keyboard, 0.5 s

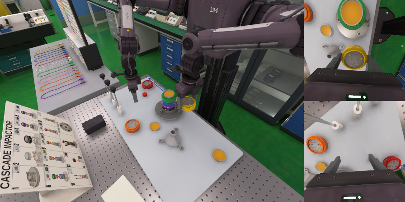R -136 548 621, 0 100 0, -15 0 99, 89. L 129 489 479, 0 100 0, 84 0 54, 77. Base. Camera 652, -5 70 71, 100 7 0

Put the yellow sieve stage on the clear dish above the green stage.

R> w1 L> a63 r22 w74 x10
